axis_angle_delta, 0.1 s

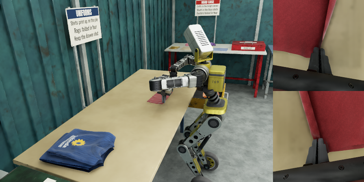R 332 -152 845, 9 7 -99, 100 0 9, 2. L 328 102 843, 9 -7 -99, -100 0 -9, 2. Base. Camera -182 1711 1620, 40 -84 -37, -91 -41 -5

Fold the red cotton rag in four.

right position: -0.4 0.0 0.0; rotation: -0.32 0.95 0.00 0.5; gripper: 0.0
left position: -0.2 -0.1 0.0; rotation: 0.44 0.90 0.00 0.7; gripper: 0.0
base: 0.0 0.0 0.0
